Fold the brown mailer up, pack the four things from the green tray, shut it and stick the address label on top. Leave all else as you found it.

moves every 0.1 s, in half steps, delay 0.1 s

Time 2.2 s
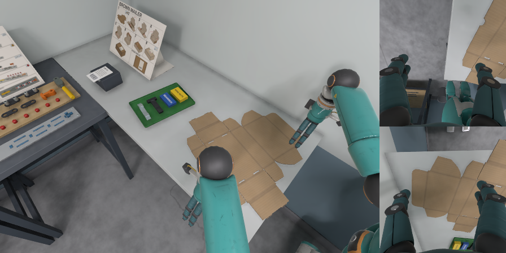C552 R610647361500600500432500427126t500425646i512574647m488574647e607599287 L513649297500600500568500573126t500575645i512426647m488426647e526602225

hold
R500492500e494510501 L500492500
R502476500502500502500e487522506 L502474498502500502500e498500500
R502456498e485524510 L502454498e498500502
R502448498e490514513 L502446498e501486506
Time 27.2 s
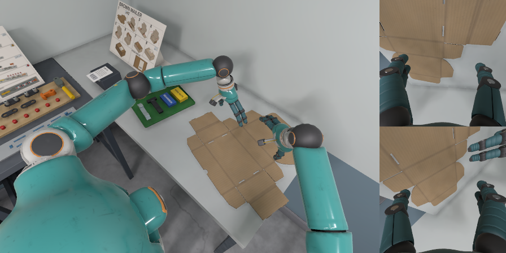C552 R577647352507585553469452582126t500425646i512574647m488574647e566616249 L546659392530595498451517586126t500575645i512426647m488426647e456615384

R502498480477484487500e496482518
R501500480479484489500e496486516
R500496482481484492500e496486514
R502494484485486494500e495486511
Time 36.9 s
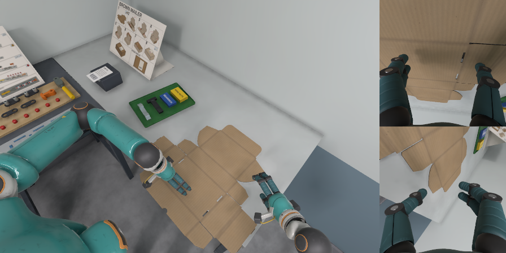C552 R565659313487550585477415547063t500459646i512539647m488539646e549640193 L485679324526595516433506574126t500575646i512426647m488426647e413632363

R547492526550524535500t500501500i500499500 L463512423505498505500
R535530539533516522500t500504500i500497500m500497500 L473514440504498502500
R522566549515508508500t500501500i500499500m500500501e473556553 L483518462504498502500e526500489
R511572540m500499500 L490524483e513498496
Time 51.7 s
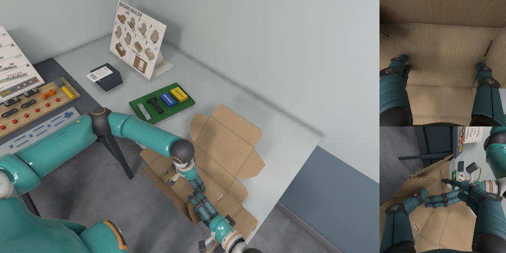C552 R509668300441534574478406526060t500461646i512538647m488538646e535662184 L500684329507600506429501570126t500576645i512425646m488426647e429629356

R574484441
R591484453500502500500 Lt500497501
R598490488500506500500
R602494519500510498500 Li500502501
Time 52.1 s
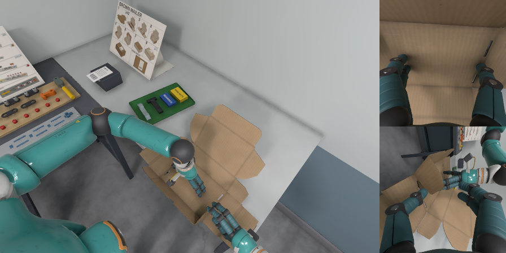C552 R528665292443534575479406527060t500461646i512538647m488538646e536658179 L500684329507600506429501570126t500576644i512425646m488426647e429629356

R604498539500512498500 Lt500496502
R603502547502510496500e523490559
R602510551507510491500e520490565
R580522556510508483500 Lt500496502i500503502
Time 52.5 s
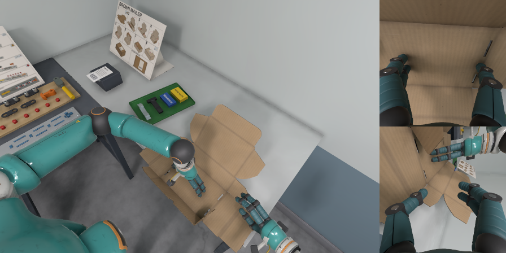C552 R551666301450534580478406526060t500461646i512538647m488538646e541656192 L500684329507600506429501570126t500576645i512425646m488426647e429629356

R551534563515506474500
R509530560513504479500 Lt500496502
R470512547503502492500
R451492524493500505500
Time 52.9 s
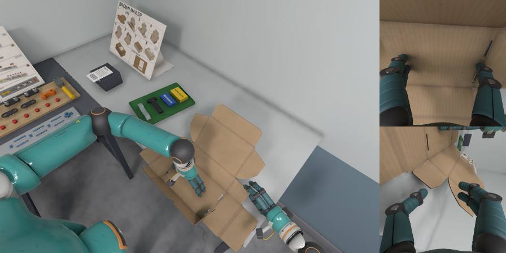C552 R554671314456533583466408519060t500461646i512538647m488538646e540659202 L500684329507600506429501570126t500576645i512425647m488426647e429629356

R452478496488500519500 Li500503501
R451480490487502521500 Lt500495502
R445490505490500517500
R444500525495500509500e499502506
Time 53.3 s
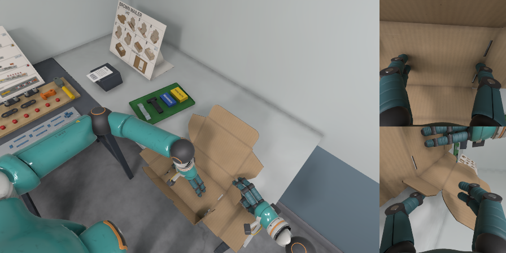C552 R543667313452535581478406527060t500461646i512538647m488538646e540659199 L500684329507600506429501570126t500576645i512425646m488426647e429629356

R449508540e498506520 Li500504501
R454512547e494512530
R458512549502500498500e494512533
R471506537 Li500504502
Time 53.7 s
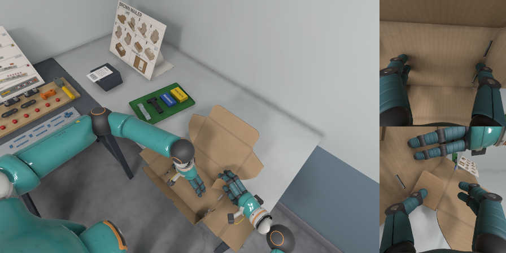C552 R532669322452534581479406527060t500461646i512538647m488538646e539660204 L500684329507600506429501570126t500576645i512425646m488426647e429629356

R490500515
R521492478500500502500
R556484442498500504500 Lt500494503i500505502
R567484434
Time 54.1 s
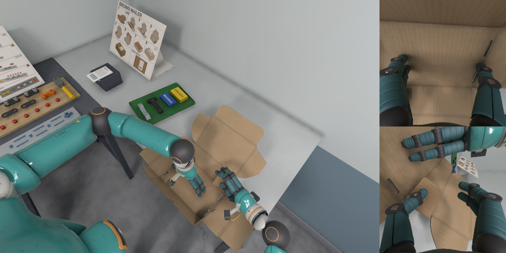C552 R536667318452534581480406528060t500461646i512538647m488538646e540659201 L500684329507600506429501570126t500575645i512425646m488426647e429629356

R557488447
R536494468
R513498490 Lt500494502
Li500505502
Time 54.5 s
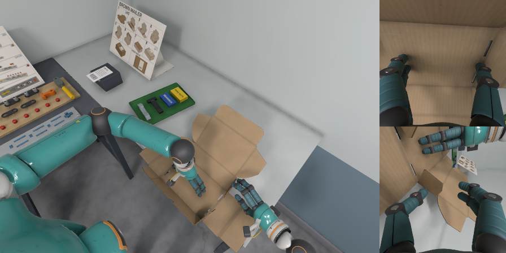C552 R544665310452534581480406528060t500461646i512538647m488538646e541657196 L500684329507600506429501570126t500575646i512425646m488426647e429629356

hold
hold
R498500500498498500500t500499500m500501500 L498510502
R487490490491498493500i500501500 L495466505t500494502i500506502
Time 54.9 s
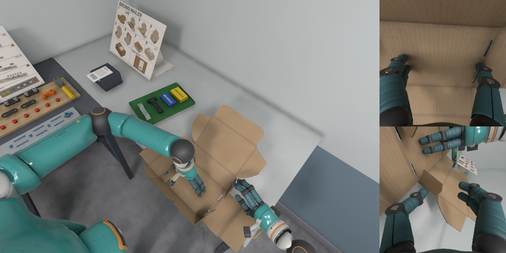C552 R544665310451535580480406528060t500461646i512538647m488538646e541657196 L500684329506600506429501570126t500575646i512426646m488426647e429629356

R470478480482496484500t500496500i500504500m500504500 L495418509496500498500t500496501i500504501
R447462469469494474500 L493412525492500485500t500495501i500504501m500505501
R434462467458494466500t500496500i500504500m500504500 L487444543483498474500t500490503i500508502m500511503
R438482498454492462500t500496500i500504500m500504500 L482478562472498464500t500501500i500499500m500501501
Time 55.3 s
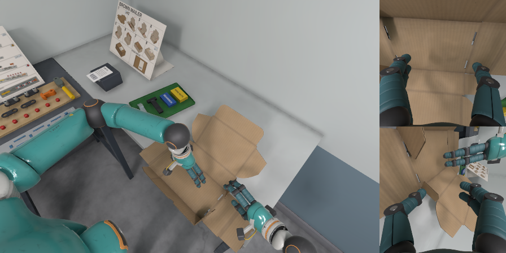C552 R534658304458559569462420546067t500457646i512542647m488542646e547643192 L498669334517599500429512569118t500567648i512432648m488431648e420624362

R445502533452492462500t500496500i500504500m500504500 L478494576467498458500t500492501i500506501m500507502
R453516557452492462500t500495500i500505500m500505500 L464494578467498456500t500505497i500497498m500498498
R454520563453492460500 L450486574468498454500t500503497i500499498m500500498e351530514
R451514554455492460500t500495500i500505500m500505500 L443480569470498454500t500502497i500499498m500499498
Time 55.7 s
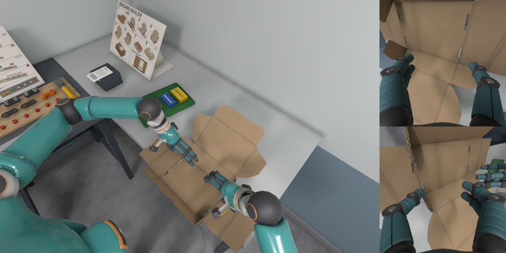C552 R523661313478589540439456566077t500452646i512547647m488546646e551629219 L491666350549584477439551560117t500567647i512433648m488433648e390631367

R447508540455492460500 L445482570470496454500t500498499i500502499m500502499
R450514528460494465500t500496500i500504500m500505500 L467494570469498456500t500496499i500503499m500503499
R455536521467494472500i500503500m500503500 L495514572471498458500t500496500i500504500m500504500
R470572514480496485500 L524530569473498460500i500504500m500504500
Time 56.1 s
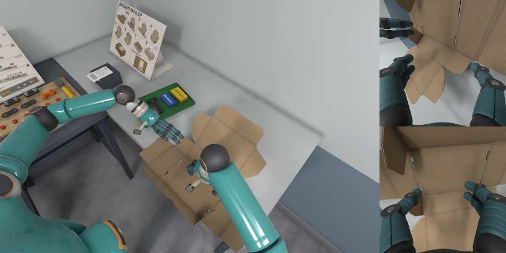C552 R513666319503599510429495570086t500448646i512551647m488551646e542621246 L484663365574557463460580544110t500563646i512437647m488436647e373642363

R482596512 L540538566476498465500t500498500i500504500m500505500
R493584505500500500500 L536532547483498474500t500498500i500504500
R496554501 L523518527490498483500t500498500m500503500
R498530500 L509508511
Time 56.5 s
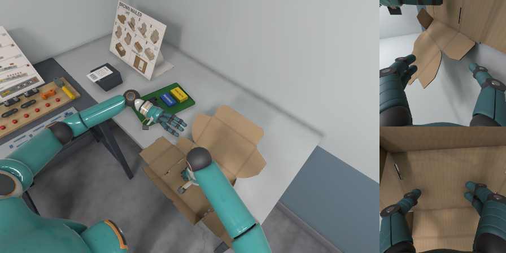C552 R511682321505600507429498570087t500447646i512552647m488551646e539629249 L491669376584534457478592532103t500561646i512441647m488441647e382654358

R498522500 Lt500489501i500510501m500510501
Lt500499500i500502500m500502500
Lt500490501i500508501m500509501
R500518498 Lt500504499i500496499m500496499
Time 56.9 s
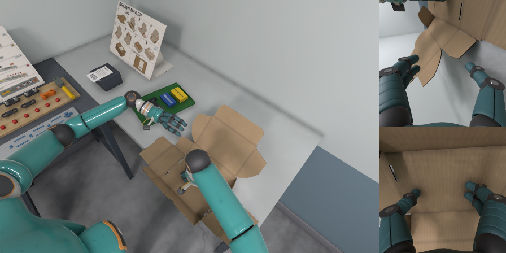C552 R510683321505600508429498570088t500446645i512551646m488551646e539630249 L491670376584534458479592532092t500555646i512446647m488446647e382654358

hold
Ri500502501
hold
L501498504
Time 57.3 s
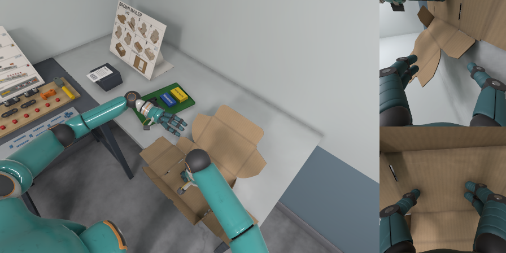C552 R510683321505600507429498570088t500446645i512551646m488551646e539630249 L491670376584534458479592532099t500559646i512443646m488443646e382654358

Ri500503501 L503498504i500499500
Rt500502501
hold
hold
L525500475498500500500t500498500i500501500m500502500
